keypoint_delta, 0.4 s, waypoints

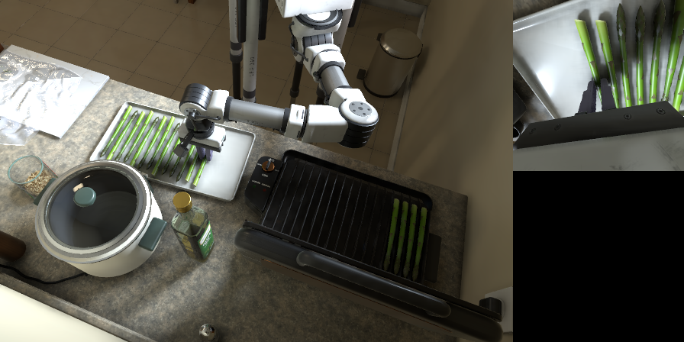R -116 826 515, 0 100 0, -96 0 29, 10. Base. Camera 1756, 3 87 49, 100 -3 0

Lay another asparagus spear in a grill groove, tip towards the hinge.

R501492499496501502505501499 B499500500
